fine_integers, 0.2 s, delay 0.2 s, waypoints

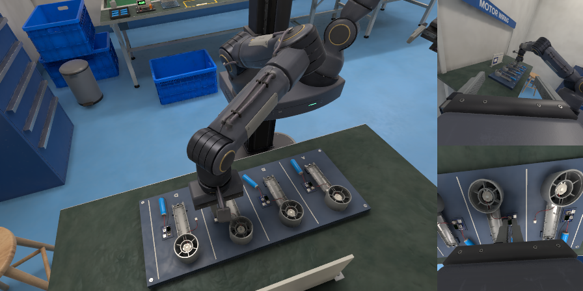R 533 -422 25, -2 0 -100, 1 -100 0, 8. L 379 232 246, 41 -91 -7, -88 -42 21, 110. Base. Camera 832 -475 575, -67 15 -72, 28 96 -6
53266,-42242,2496,-31384,-205,300,752,37893,23212,24554,16322,-8218,13290,11000,0,0,0

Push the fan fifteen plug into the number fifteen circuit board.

53266,-42242,2296,-31428,-218,119,682,37854,23271,24596,16319,-8227,13298,11000,64,88,9
